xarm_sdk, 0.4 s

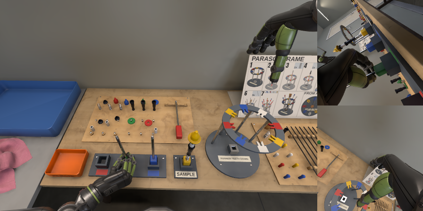R 421 -254 412, 0 0 -100, 100 0 0, 96, tips 15 -12 123, 21 106 124, 4 106 125, -13 107 122, -28 104 102. L 323 117 78, 98 -8 -16, 8 100 -1, 5, tips 15 -36 124, 23 -58 126, 6 -54 126, -10 -40 65, -21 -39 59. Base. Head 0 49. Camera 98 -2 620, 66 0 -75, 0 -100 0
right.set_servo_cartesian([421.0, -254.0, 411.9, -180.0, -0.1, 89.9])
right.set_gripper_position(850)
right.move_thumb(14.9, -12.0, 123.1)
right.move_index(21.1, 105.7, 124.2)
right.move_middle(3.9, 106.3, 125.3)
right.move_ring(-12.6, 106.7, 121.6)
right.move_little(-28.2, 104.4, 102.2)
left.set_servo_cartesian([322.6, 117.3, 78.3, -177.5, 80.7, 178.0])
left.set_gripper_position(45)
left.move_thumb(14.8, -36.1, 124.4)
left.move_index(22.7, -58.1, 125.8)
left.move_middle(6.1, -54.2, 125.7)
left.move_ring(-9.8, -40.0, 64.8)
left.move_little(-21.4, -39.2, 58.5)
base.move(0.0, 0.0, 0.0)
head.move(-0.1, 48.7)

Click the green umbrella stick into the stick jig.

right.set_servo_cartesian([421.9, -253.3, 412.0, -179.9, 0.0, 89.9])
left.set_servo_cartesian([321.8, 119.6, 72.7, -180.9, 79.8, 174.8])
left.set_gripper_position(0)
left.move_thumb(16.5, -49.8, 119.5)
left.move_index(22.6, -49.7, 122.5)
left.move_middle(6.1, -46.1, 121.6)
left.move_ring(-9.8, -39.9, 60.2)
left.move_little(-20.8, -39.8, 54.2)
base.move(0.0, 0.1, 0.0)
